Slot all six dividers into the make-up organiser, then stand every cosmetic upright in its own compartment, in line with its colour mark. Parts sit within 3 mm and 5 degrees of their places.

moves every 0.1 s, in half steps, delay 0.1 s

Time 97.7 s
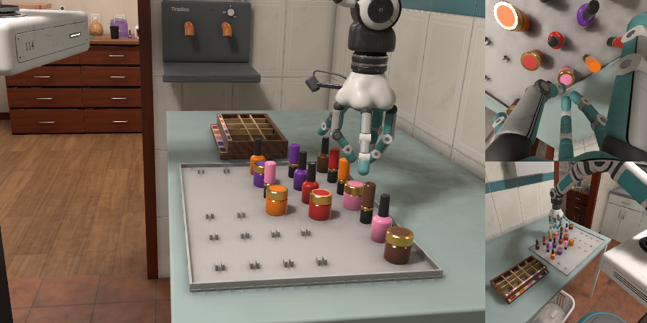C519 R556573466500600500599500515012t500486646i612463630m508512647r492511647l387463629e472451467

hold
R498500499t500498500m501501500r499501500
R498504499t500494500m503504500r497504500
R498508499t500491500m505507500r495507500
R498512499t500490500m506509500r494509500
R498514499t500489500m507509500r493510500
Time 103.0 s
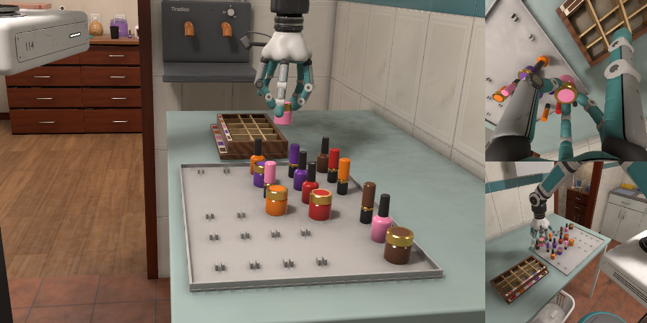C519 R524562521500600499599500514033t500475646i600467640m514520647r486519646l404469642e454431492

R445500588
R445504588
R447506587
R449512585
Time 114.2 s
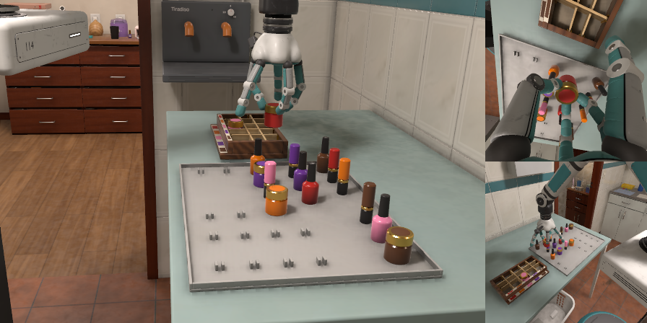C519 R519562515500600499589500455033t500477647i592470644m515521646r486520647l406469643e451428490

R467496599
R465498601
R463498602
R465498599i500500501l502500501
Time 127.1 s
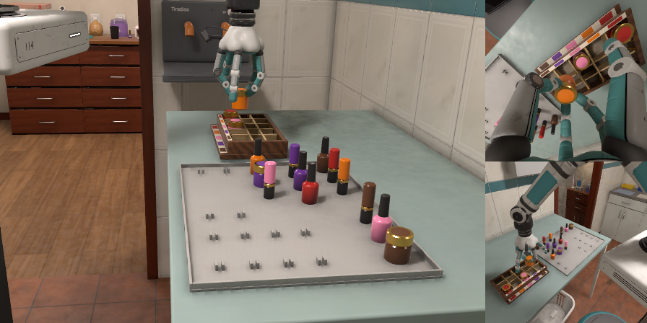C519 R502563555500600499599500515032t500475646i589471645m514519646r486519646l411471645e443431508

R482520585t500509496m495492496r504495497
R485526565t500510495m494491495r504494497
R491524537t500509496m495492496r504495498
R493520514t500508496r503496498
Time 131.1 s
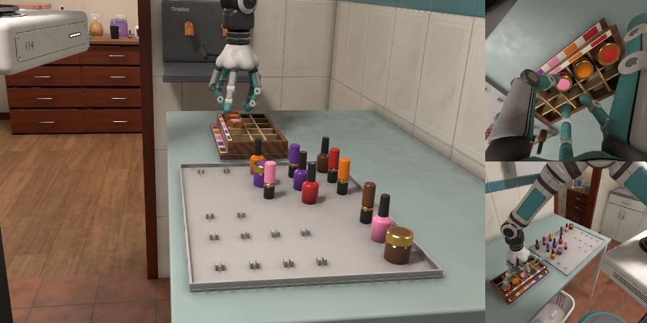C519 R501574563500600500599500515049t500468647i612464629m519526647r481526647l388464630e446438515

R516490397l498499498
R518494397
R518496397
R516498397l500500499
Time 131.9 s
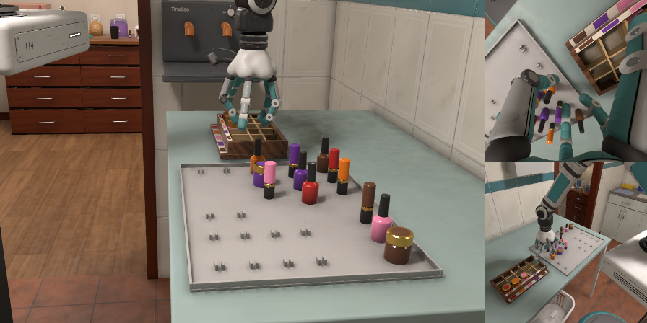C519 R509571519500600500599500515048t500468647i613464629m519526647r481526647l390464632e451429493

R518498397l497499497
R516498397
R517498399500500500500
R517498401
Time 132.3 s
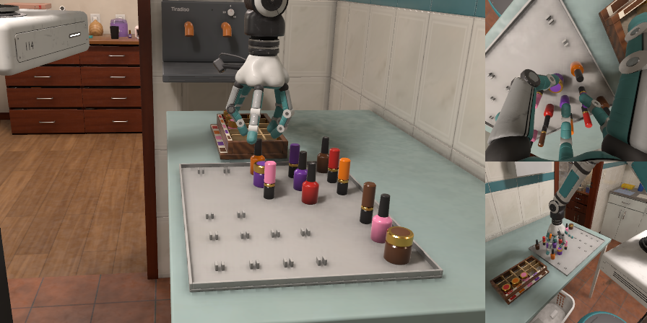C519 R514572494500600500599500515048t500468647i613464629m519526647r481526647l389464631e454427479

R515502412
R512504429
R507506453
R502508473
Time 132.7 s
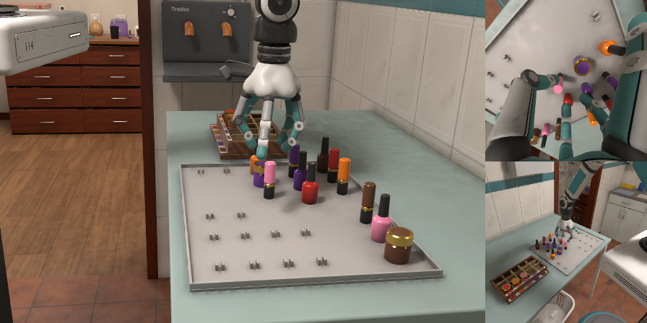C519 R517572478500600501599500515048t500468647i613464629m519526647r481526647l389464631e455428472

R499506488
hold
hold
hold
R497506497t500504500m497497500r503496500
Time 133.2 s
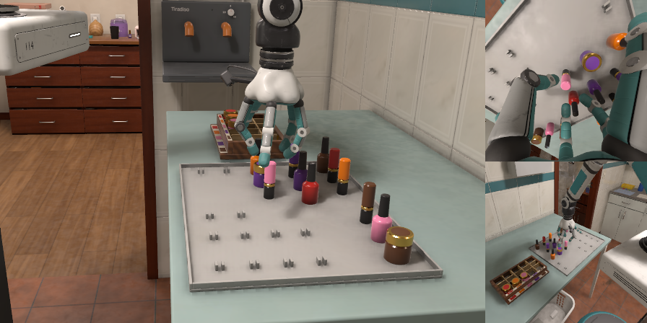C519 R517574474500600500599500515048t500468647i613464629m519526647r481526647l389464631e456429471

R497516497t500506500m496495500r504495500
R498528499t500506500r504495500
R498532499r502498499
R498526499t500505498i499500501m497496498r503496498l499500499
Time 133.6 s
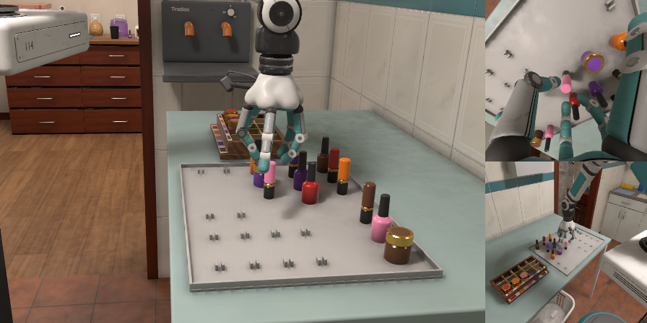C519 R517577474500600500599500515038t500473647i613464629m516522647r484522647l389464631e459431471

R498516499t500502500i500499500m499498500r501498500l498500498
Rt500503499i500500501m498498499r501498499
R498500499t500505498i496501503m497496498r503496498l500500499
Rt500499500i500501500m500499500r500500501l496498496
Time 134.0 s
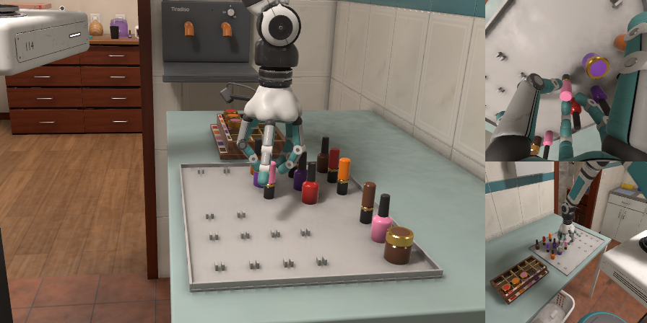C519 R517582474500600500599500515031t500477646i613463629m514519646r486519646l390465632e461434471

Rt500498501i502500498m501501501r499501501l496498496
Rt500499501i504499496m501501501r499501501l496499496
Rt500504500m498497500r502497500
Rt500504500r503496500
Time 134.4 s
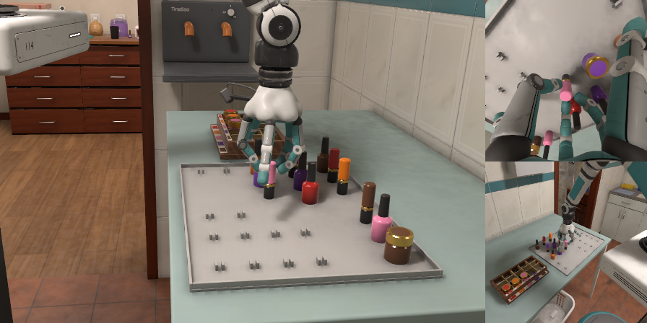C519 R517582474500600500599500515030t500477646i610465632m514519646r487518646l388463630e461434471

Rt500504500m497497500r503496500
Rt500504500m497497500r503496500
Rt500504500m497497500r503496500
Rt500502500m497496500r503496500
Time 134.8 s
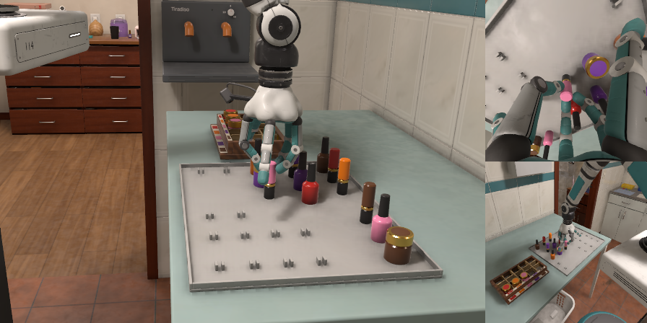C519 R517582474500600500599500515020t500482646i609465633m511515646r489514647l387464629e461434471

Rt500502499m499498499r502498499l501500501
Rt500506496i502499498m497496497r504495496l504501503
Rt500511494i498500501m495493495r505493494l506502505
R497496497i495501504m495493495l506502505
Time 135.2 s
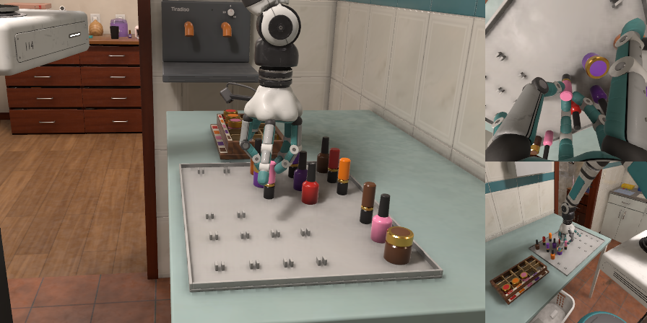C519 R517582474500600500599500515017t500483646i608465633m510514646r491513647l390464631e461434471

R497486497i495502504m494493495r505492495l506502505
R498472499i497501503l506502505
R498448507i498501501l506502504
R497428519m495493496r506493496l506502504
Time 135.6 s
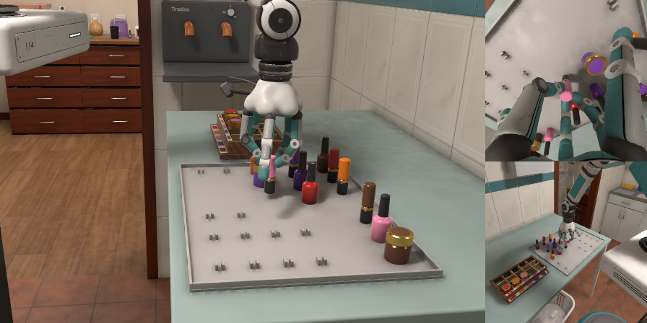C519 R517578474500600500599500515016t500484646i601467639m509514646r490512646l397467637e459432471

R494420545i498501502l507502504
R490424570i495502503l507502504
R491440589l507502504
R489458599
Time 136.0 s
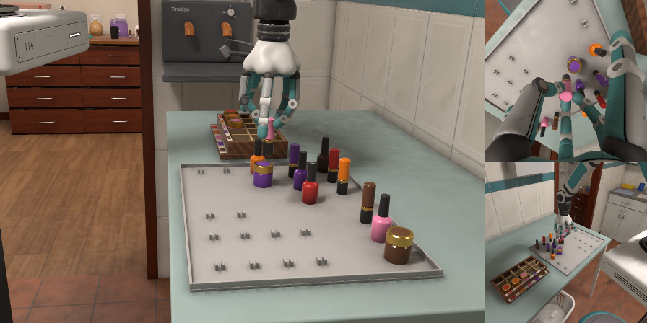C519 R516561486500600500599500515016t500484646i597469642m510514646r491513646l404469641e450423475

R489474606i497501501m495492495l505501503
R489484608
R488492610i497501502l503501502
R488496610i496501502
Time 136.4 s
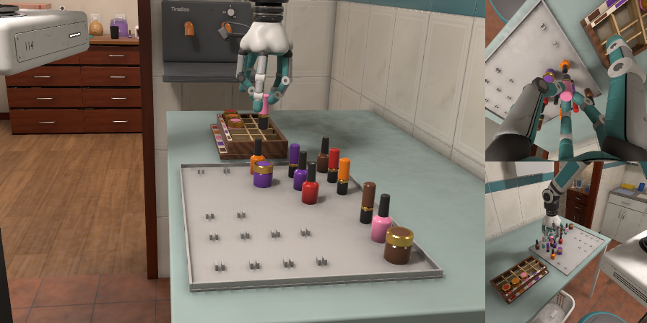C519 R514557510500600500599500515016t500484646i593470643m510513646r491513646l410470645e446422484

R488498610
R487498608
R487498608
R487502608
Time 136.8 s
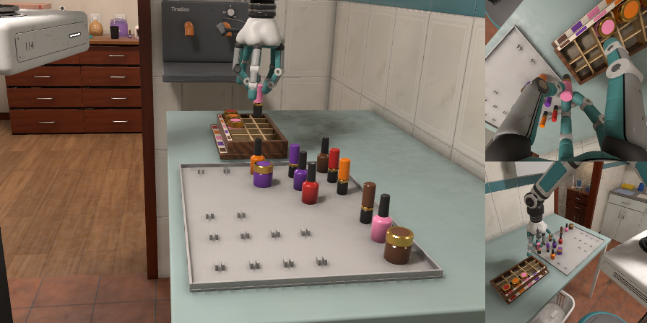C519 R512556534500600500599500515016t500484646i589471645m510513646r491513646l411471645e445425495

R489508608
R488512604
R488520587
R492526568
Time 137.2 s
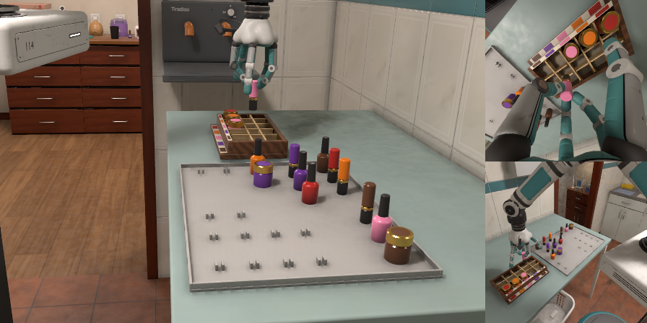C519 R510559558500600500599500515016t500484646i589471645m510513646r491513646l411471645e446432507

R495526538
R498520515
R497510503
hold
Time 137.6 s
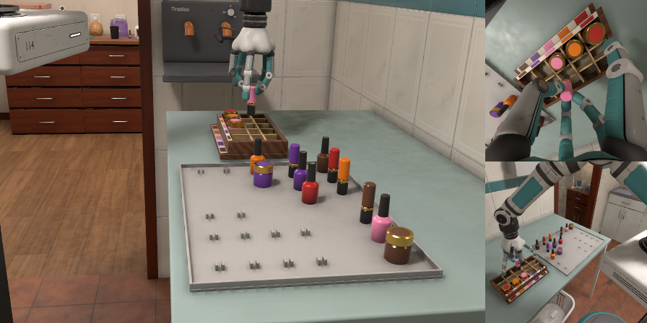C519 R509565566500600500599500515016t500484646i589471645m510513646r491513646l411471645e448439513

hold
hold
R499504496
R499512496
R499524496r504492495
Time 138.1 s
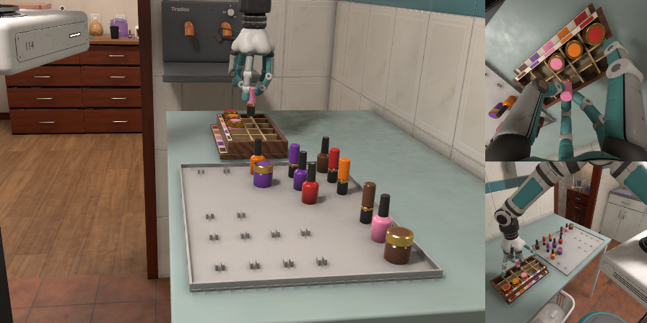C519 R509565566500600500599500515016t500484646i589471645m510513646r491513646l411471645e448439514

R497534497500502498500
R498540499
R498540499
R500534498
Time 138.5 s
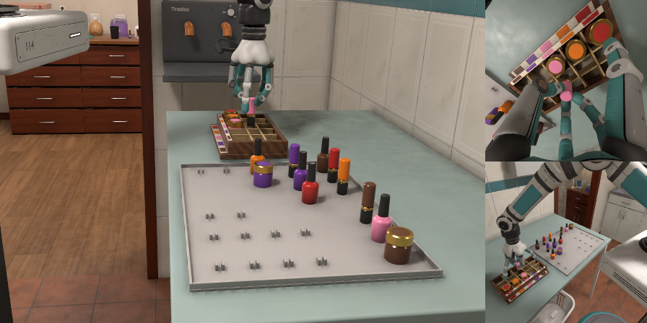C519 R509573566500600500599500514016t500484646i589471645m510513646r491512646l411471645e450443515

R497526497
R497516497
R497508497
R498502499
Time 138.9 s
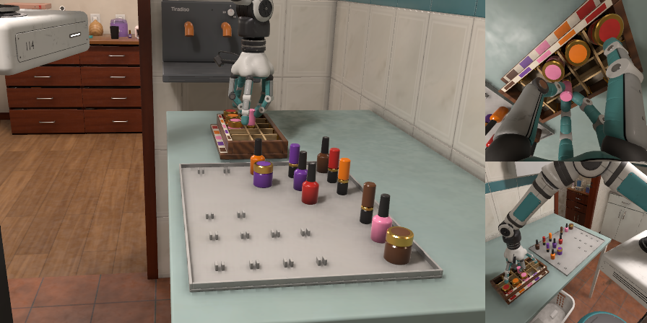C519 R509579565500600500599500514016t500484646i589471645m510513646r491512646l411471645e452447517

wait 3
Rt500505497m497497498r503497498
Rt500499500m500499500r501500500
Rm501500500r499500500
Rm501501500r499500500
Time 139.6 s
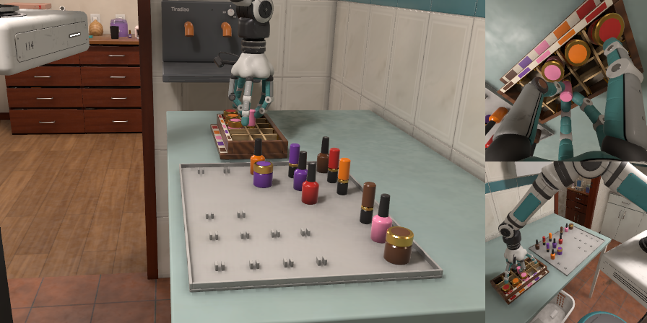C519 R510579566501600500599499514018t500483646i589471645m510514646r490513646l411471645e452447517

Rt500499500r499501500
Rm501501500
Rt500496500m502503500r498504500
Rr498503500
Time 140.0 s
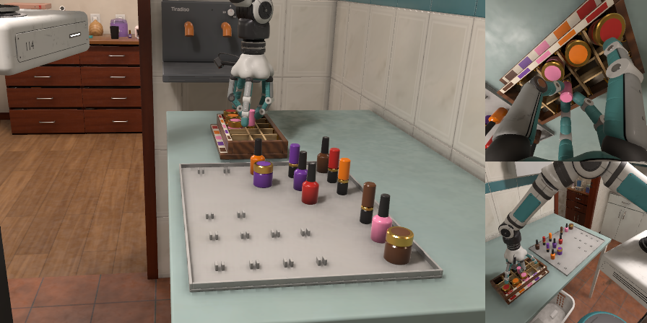C519 R509580566500600500599500514021t500481646i589471645m511515646r489514646l411471645e452447517

Ri509497495r498503500l491497495
Ri515495491r499502500l487496492
R498492499i518494488r499502500l484495489
R498482499i514496490l487496491
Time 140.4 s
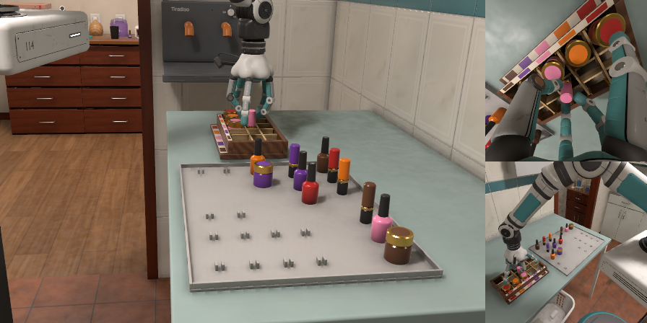C519 R509579566500600500599500514027t500478646i602467638m513517646r487517646l400467639e452447517

R499464494i510497492l489496492
R499444488m500501500
R500442465500506500500l496499496
R501460430500516500500
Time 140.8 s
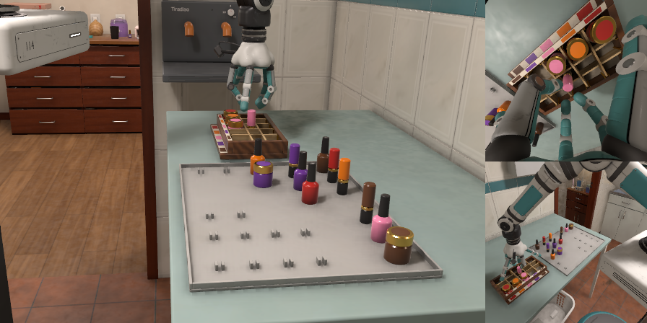C519 R510571564501600500599499513028t500478646i611464630m513518646r487518646l389464631e450442515

R506480406500522500500i501499499
R506490398500526500500
R506496398500528500500
R506498400500528500500
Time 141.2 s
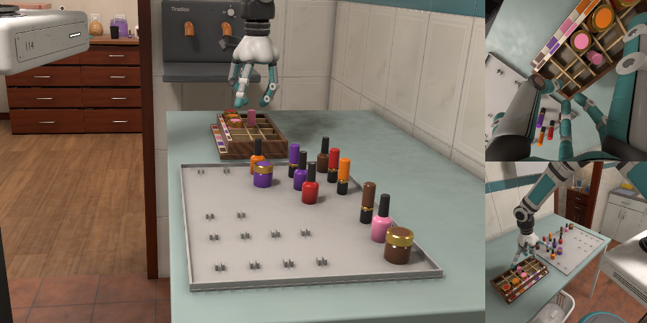C519 R511567544501600500600499496029t500478646i613463629m513518646r487518646l388464629e449434505

R504498398498530500500
R506498398498532500500
R506498398500532500500
R506498398500530500500
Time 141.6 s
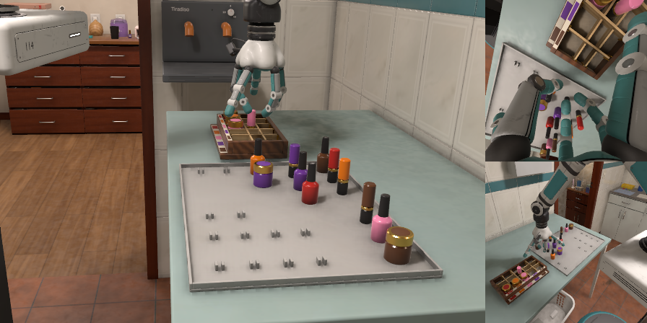C519 R513567522500600500596500473029t500478646i613463629m513518646r487518646l388464629e450429495

R504502398498528500500
R504506400498526500500
R505512410500522500500
R504518423500518500500
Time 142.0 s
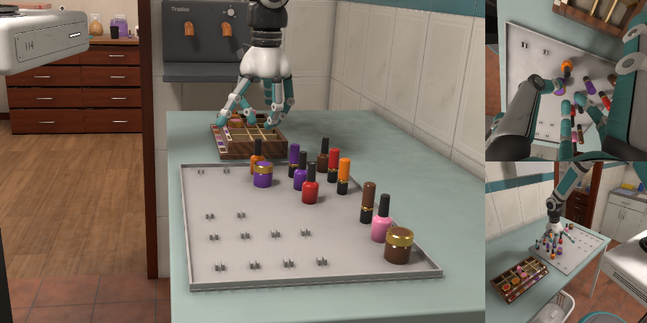C519 R514568500500600500589500454029t500478646i613463629m513518646r487518646l388464629e451427484

R501520446498512500500
R499518471
R499512488500502498500
hold
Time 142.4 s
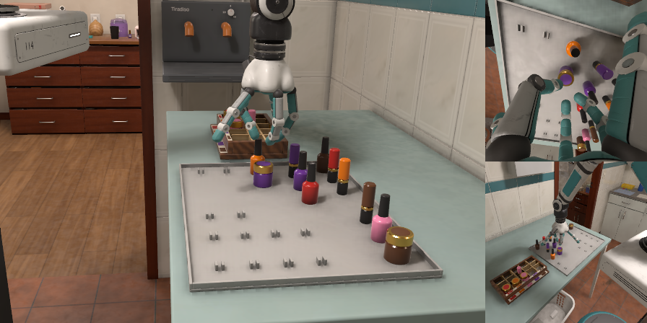C519 R515573491500600500585500447029t500478646i613463629m513518646r487518646l388464629e455428479

hold
hold
R498504499t500496500m503503500r498503500
R498512499t500492500m505506500r496506500
R498524499500498500500t500490500m506507500r495508500
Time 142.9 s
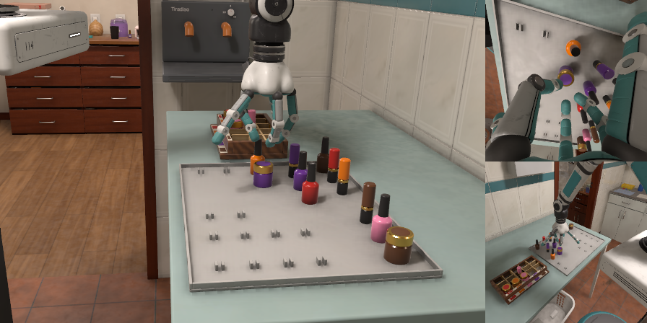C519 R515573490500600500585500447030t500477646i613463629m513519646r486518646l388464629e455429479

R496532499
R496538499
R498538499
R498532499
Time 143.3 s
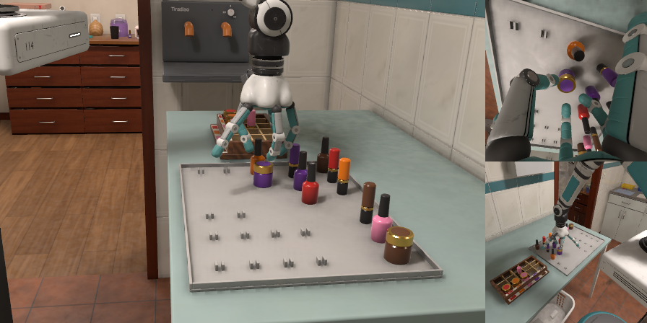C519 R515580490500600500585500448048t500468646i613463629m519525646r482526646l388464629e459433480

R498526499
R497518497
R498510499
R498504499
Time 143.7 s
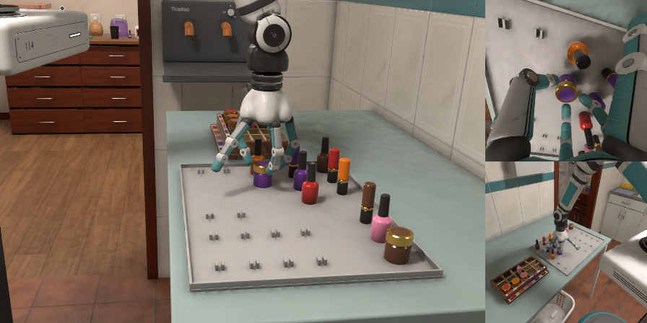C519 R515587490500600500585500448049t500467646i613463629m519526646r481526646l388464629e462437480

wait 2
Rt500501500m499499500r500499500
Rt500505500m497497500r502496500
hold
Rt500504500m497497500r503496500
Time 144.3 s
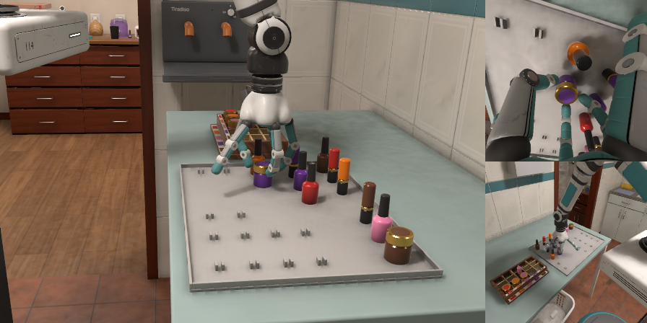C519 R515588490500600500585500448046t500469646i613463629m518525646r482525646l388464629e463438481

Rt500504500m498496500r503496500
Rt500504500m498496500
Rt500504500m498496500r503496500
Rt500499500m500501500r503496500
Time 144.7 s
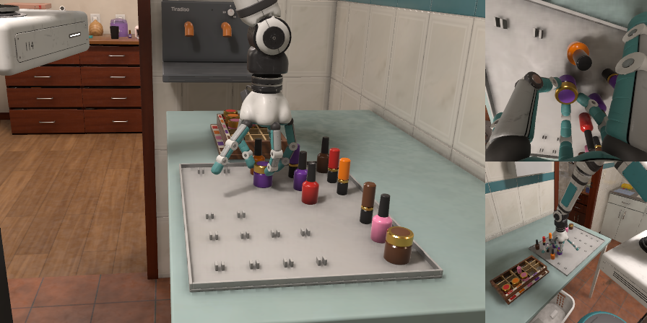C519 R515588490500600500585500448036t500474647i613463629m516521647r485521647l388464629e463437481

Rt500502499m499499499r501499499
Rt500507497i498501502m496496498r503497498l501500502
Rt500510496i494502505m495494497r503496497l504501504
Rm496494497r503495497l506502505
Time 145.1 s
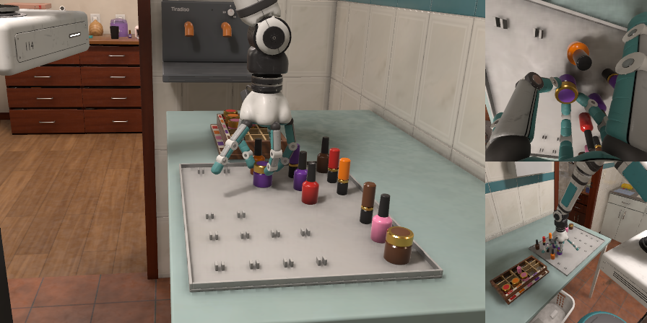C519 R515588490500600500585500448034t500475647i612463629m515521646r486520647l387464629e463437481

R498496499i494502505l506502505
R498486499t500507497i494502505l506502505
R498470499i494502505l506502505
R498446500i494502504l506502504
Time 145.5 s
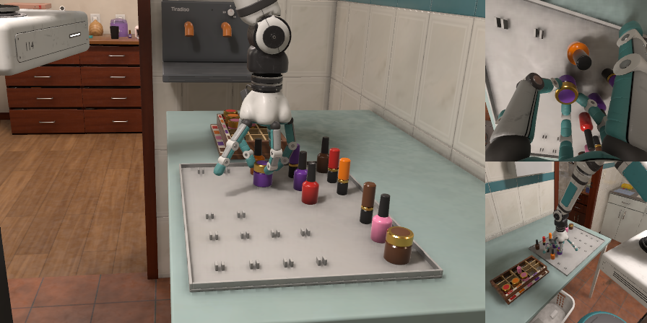C519 R515587490500600500585500448033t500476646i605466636m514521646r486519646l394466635e462437480

R497424505i494502504l506502504
R494408516t500508496i494502504m496493497r503494497l506502504
R490406533t500510496i494502504m496492497r504493497l507502504
R485432563t500511495m495491496r505492496l507502504
